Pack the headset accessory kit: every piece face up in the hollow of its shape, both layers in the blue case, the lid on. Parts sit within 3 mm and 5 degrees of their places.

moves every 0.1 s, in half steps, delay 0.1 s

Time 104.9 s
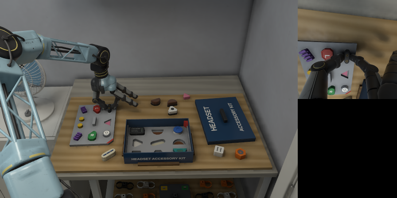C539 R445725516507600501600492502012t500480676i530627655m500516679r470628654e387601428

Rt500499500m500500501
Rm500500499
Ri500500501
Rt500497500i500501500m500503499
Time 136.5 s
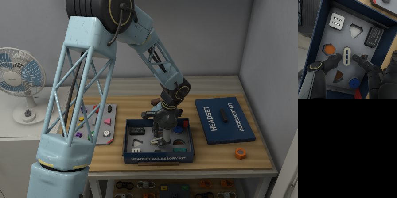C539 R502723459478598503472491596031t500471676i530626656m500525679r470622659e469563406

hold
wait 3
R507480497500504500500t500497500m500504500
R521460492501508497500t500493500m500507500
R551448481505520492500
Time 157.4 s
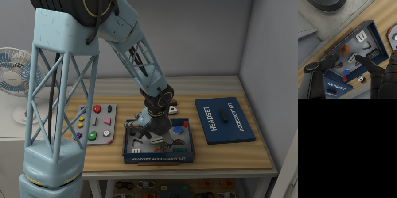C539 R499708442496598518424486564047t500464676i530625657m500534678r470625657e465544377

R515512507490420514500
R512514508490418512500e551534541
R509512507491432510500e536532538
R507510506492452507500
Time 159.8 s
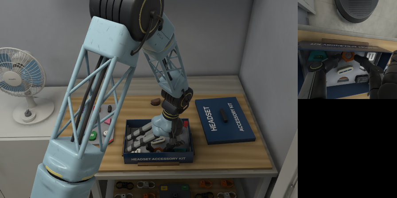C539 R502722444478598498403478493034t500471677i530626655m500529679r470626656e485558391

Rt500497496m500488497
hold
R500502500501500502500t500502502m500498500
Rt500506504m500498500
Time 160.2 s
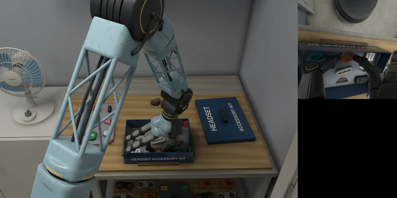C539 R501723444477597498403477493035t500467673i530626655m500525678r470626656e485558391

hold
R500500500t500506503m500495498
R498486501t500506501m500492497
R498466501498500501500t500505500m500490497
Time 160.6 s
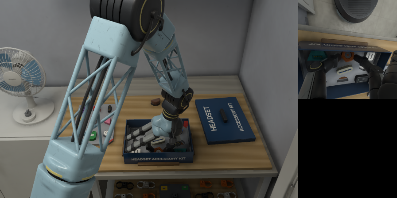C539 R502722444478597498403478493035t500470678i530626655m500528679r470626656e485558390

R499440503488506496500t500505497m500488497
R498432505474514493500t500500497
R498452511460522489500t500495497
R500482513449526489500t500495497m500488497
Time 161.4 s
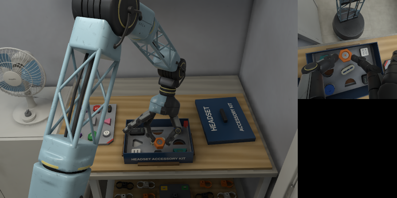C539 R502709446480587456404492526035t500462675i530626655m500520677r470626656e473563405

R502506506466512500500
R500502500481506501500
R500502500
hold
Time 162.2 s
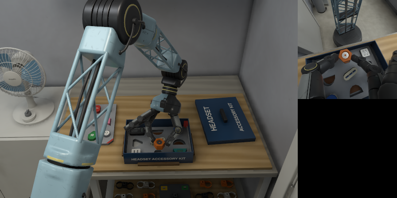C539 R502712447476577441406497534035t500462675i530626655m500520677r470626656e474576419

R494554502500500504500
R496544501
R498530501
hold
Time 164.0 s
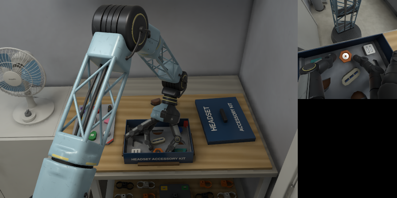C539 R501724447474576440406495534049t500455676i530626655m500527678r470626656e477584424

R501456502502504499500
R506440515506522498500
R513440529509546497500
R522458543512570493500e524474467
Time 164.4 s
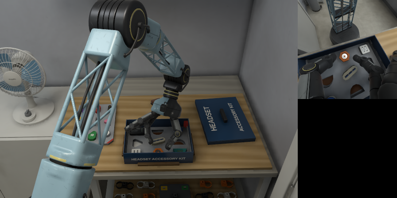C539 R501715449469578445410495544049t500455676i530626655m500527678r470626656e477579420

R523478551514584491500
R523490556514590486500
R523492555513592484500
R520492554511592483500
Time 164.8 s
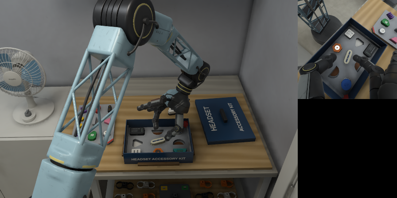C539 R506710461453585477449495586049t500455676i530626655m500527678r470626656e481574414

R519492557508592482500
R519494557506590481500
R517492556503590480500e448466485
R515494556499590479500
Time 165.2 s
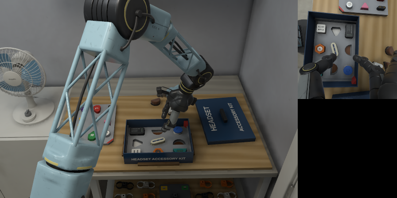C539 R510709473460591509510494599049t500455676i530626655m500527678r470626656e478567408

R513496557494590479500
R514500555491584482500
R513504553492578484500
R513508551491572486500
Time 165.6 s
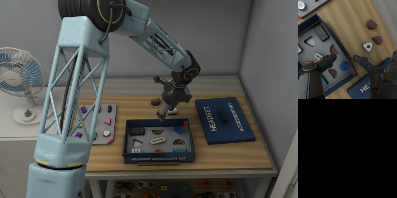C539 R513708485483596522565494576049t500455676i530626655m500527678r470626656e464564410

R512510549489568487500
R512512549488566490500e414550562
R512516549486566490500e416564568
R512518549485566493500e425576569
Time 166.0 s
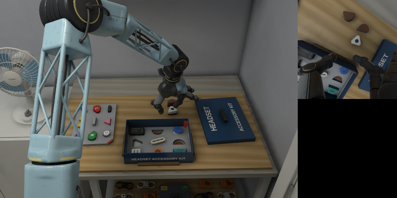C539 R516710495500598518593493536049t500455676i530626655m500527678r470626656e449570419

R514518548485568495500
R514520550484568497500
R513520551485566499500
R514518542487554500500
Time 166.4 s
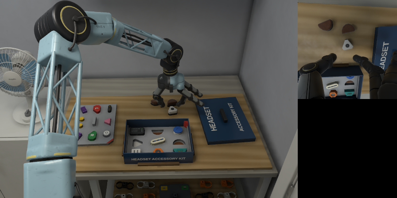C539 R519714504508600505599493489049t500455676i530626655m500527678r470626656e437587433

R510512528491538499500
R505506513496520500500
hold
hold
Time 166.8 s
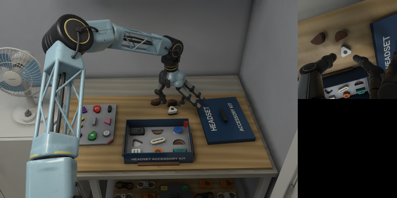C539 R521716510508600497594492466049t500455676i530626655m500527678r470626656e436600441

hold
Rt500506500m500509500
hold
hold
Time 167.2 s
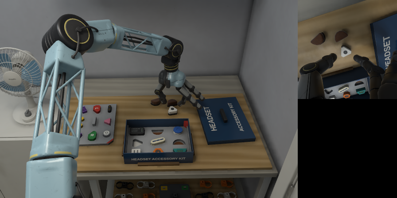C539 R521716510508600497594492466050t500457676i530626655m500531678r470626656e436600441

hold
hold
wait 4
R503524501500502500500
R503548503
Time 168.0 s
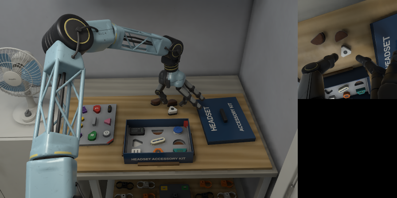C539 R521716510508600498594492466052t500461676i530626655m500536678r470626656e436600441

R503556503500502500500
R500544500e500526513
R499522498
hold
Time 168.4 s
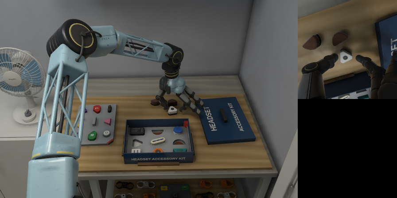C539 R521726510508600497593492465052t500461676i530626655m500536678r470626656e438605443

hold
hold
hold
Rt500509500m500493501
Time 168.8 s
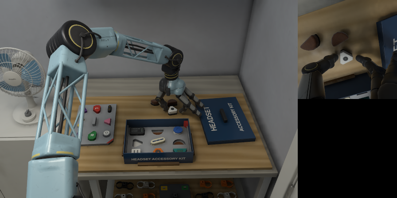C539 R521727510508600498593492465052t500461676i530626655m500536678r470626656e437606444

R500500500
Rt500507500m500493500
Rm500493499
hold
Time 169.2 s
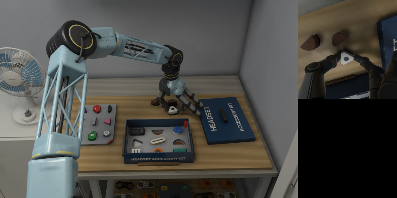C539 R521727510508600498593492465038t500468676i530626655m500529678r470626656e437606444

Rt500502500m500492499
Rt500504500
Rt500505500m500492499
Rt500507500m500492499
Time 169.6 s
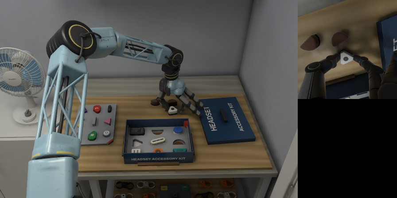C539 R521727510508600498593492465036t500468676i530626655m500527679r470626656e437606444

Rt500507499m500491498
Rt500508498m500489497
hold
R500496500
R499478498
R496456495500492500500
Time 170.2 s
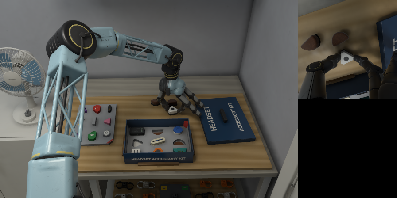C539 R521726510508600498593492465035t500469677i530626655m500528679r470626656e437606444

R481438477500468500500
R464436456500440500500
R450444442500422500500
R446458437500416500500e482404434
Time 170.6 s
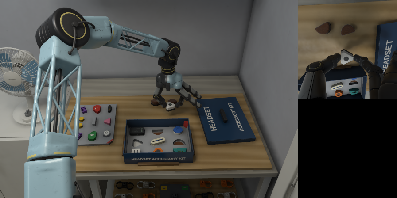C539 R516714504508600500599492493035t500469677i530626655m500528679r470626656e435594437

R446470437498414501500
R446476435497412499500
R445480433497408499500
R443484432498406501500
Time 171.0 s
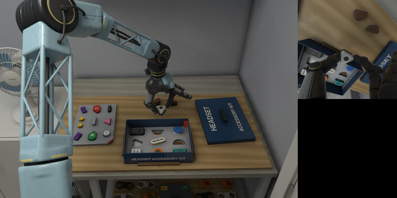C539 R505708491507600505584491554035t500469677i530626655m500528679r470626656e433574423

R442492432498406501500
R444500431498406501500
R444510431498406501500
R444516431498406501500
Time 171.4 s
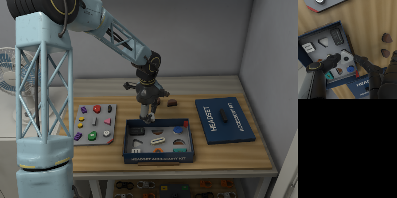C539 R493707477503600508531491595035t500469677i530626655m500528679r470626656e439559407

R446520435498408501500e533470458
R449524438499414503500e530478465
R458522451499432503500e527486475
R471516464500452500500e522490483
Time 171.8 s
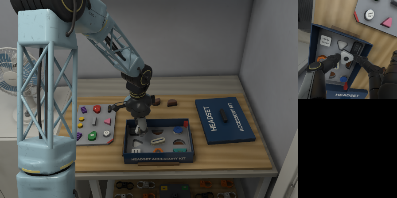C539 R482712463498600508467492594035t500469677i530626655m500528679r470626656e446552397

R484508480500474500500e512494491
R493504492498490501500
hold
hold
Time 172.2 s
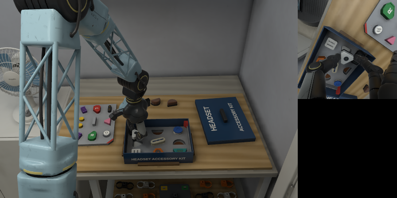C539 R479714460497600507452492587035t500469677i530626655m500528679r470626656e448551395

R500514500501500502500
R501528497503500503500
R501538497
R502534499503500501500
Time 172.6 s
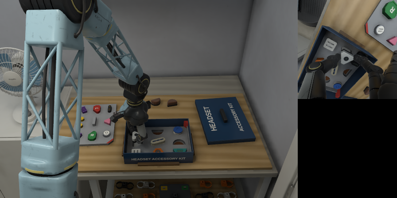C539 R479717460496600508452491587035t500469677i530626655m500528679r470626656e450552397

R500528500
R500520500
hold
R500502500
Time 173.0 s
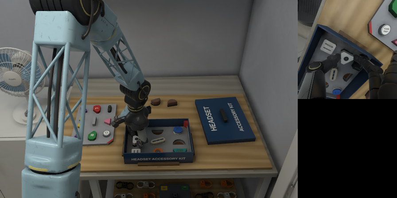C539 R479723460495600509452490587035t500469677i530626655m500528679r470626656e453555400

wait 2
Rt500500499m500498499
Rt500500499m500499500r500501499
Rt500501500m500500501r500501500
Rt500500501m500501500
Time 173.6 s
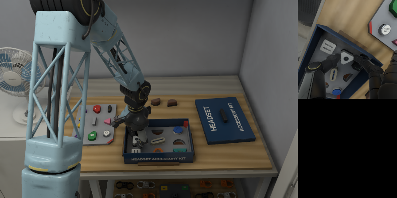C539 R479723460495600509452490587037t500468676i530626655m500528679r470626656e454555401

hold
Rt500499500m500501499
Rt500497499m500503499
Rt500494499m500506499r500499501
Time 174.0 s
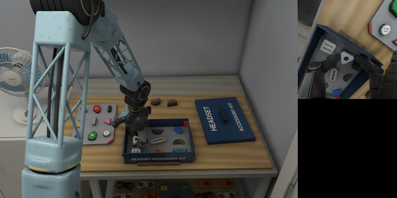C539 R479723460495600509452490587039t500468677i530626655m500530679r470626655e454555401

Rt500495499i500499501m500505499
Rm500502500
Rt500500499r500499501
R500496500t500502500i500499501m500498500
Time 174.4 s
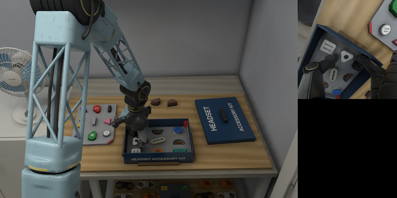C539 R479723460495600509452490587049t500463676i530626656m500535678r470626656e454555401

R503478503t500505500m500495500
R508458510500502500500
R525448538500506500500t500501500m500498499
R540448568500508500500t500504499i500498502m500492498r500497502
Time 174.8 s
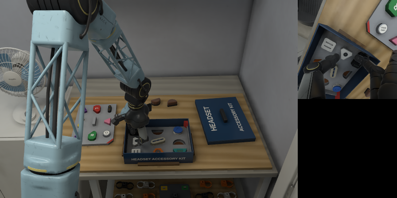C539 R480719461496599509452490587042t500466676i530625657m500531679r470625657e452553398

R556456592500510500500t500501500i500499500m500499500r500499500
R561468601500512500500t500502500m500497500
R564484604500514500500i500501499m500503501r500502498
R565496606500516500500i500503497m500502500r500501500e511556569
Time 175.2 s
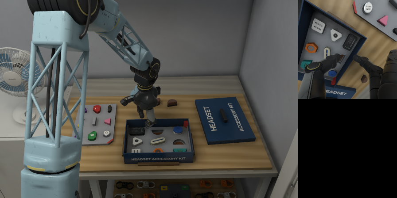C539 R490709477496600509459490590036t500468676i530621660m500527678r470623658e453556402

R567510605500516500500i500503497e515564574
R565518606501514497500i500505496r500500501
R567524605501514497500i500503497
R564524604502514499500
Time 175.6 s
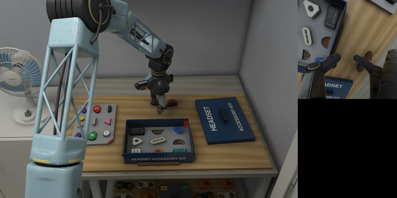C539 R504710499497600508469491595037t500469676i530620661m500529678r470625657e456569417

R561522599502512499500i500505496r500501499
R557520590502512499500i500503497
R543516569504510499500
R530512546504506499500i500505496
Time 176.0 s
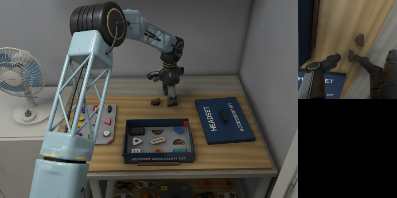C539 R516715520498600507477492597037t500469676i530621660m500529678r470623659e463587431

R515504522i500503497
hold
R500500500i500505496
Ri500503497
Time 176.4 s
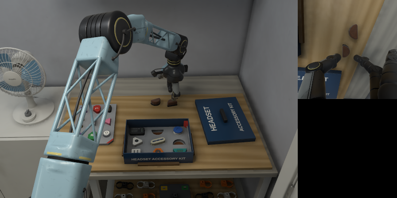C539 R520716526499600508480491598037t500469676i530620662m500529678r470623659e466593434

R500504500
R500524500500498500500i500505496
R498546501500496500500i500505496
R498554501500496500500
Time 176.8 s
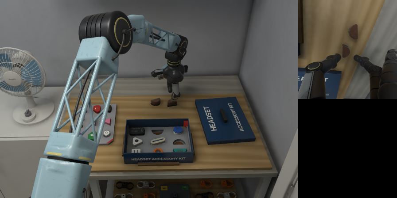C539 R520718526499600509479491597037t500469676i530619662m500529678r470623659e466594434

R498544501i500503497
R499522498
R502508499
hold
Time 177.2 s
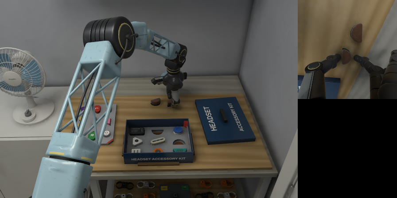C539 R520727526499600509478491597037t500469676i530624657m500529678r470623659e467598436

hold
Rt500507500i500502498m500494501r500504496
hold
Ri500501499m500494500
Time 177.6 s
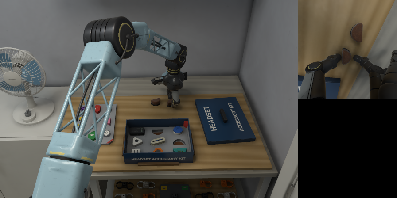C539 R520727526499600509478491597032t500471676i530626656m500527678r470623658e467598436

Rm500493499r500504496
Rm500492499
Rt500503500m500492499
Rt500504500m500492499r500504496
Rt500506500m500490498
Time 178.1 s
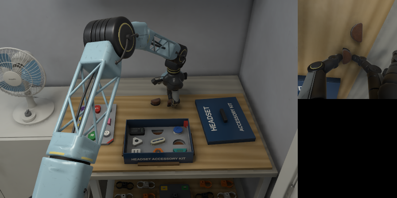C539 R520727526499600509478491597025t500474676i530626655m500522679r470625657e467598436

Rt500507499m500489496r500504496
Rt500508498m500488496
hold
hold
R499478498
